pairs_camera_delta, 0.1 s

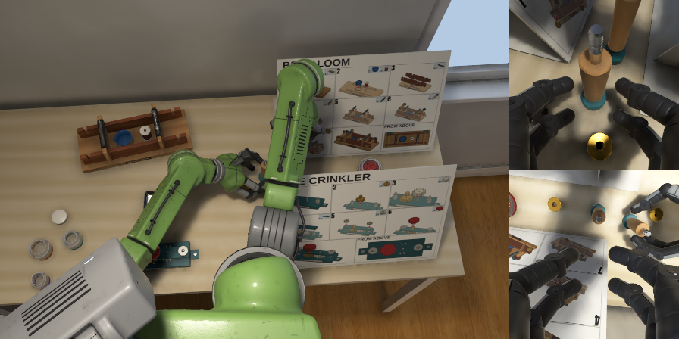R 97 -82 1410, 2 38 93, -98 21 -7, 28, tips 18 -22 147, 18 22 147, -18 22 147, -18 -21 146. L 11 13 1533, 67 5 74, 31 88 -35, 39, tips 18 28 146, 18 -28 146, -18 -28 146, -18 28 146. Base. Camera 1469, 0 -37 -93

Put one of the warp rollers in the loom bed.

R: position x=+0 y=+0 z=+0 grip=+1 thumb thumb_x=+0 thumb_y=+0 thumb_z=+0 index index_x=+0 index_y=+0 index_z=+0 middle middle_x=+0 middle_y=+0 middle_z=+0 ring ring_x=+0 ring_y=+0 ring_z=+0 | L: position x=+0 y=+0 z=+0 grip=-17 thumb thumb_x=+0 thumb_y=-10 thumb_z=+0 index index_x=+0 index_y=+10 index_z=+0 middle middle_x=+0 middle_y=+9 middle_z=+0 ring ring_x=+0 ring_y=-10 ring_z=+0 | base forward=+0 left=+0 turn_left=+0.0
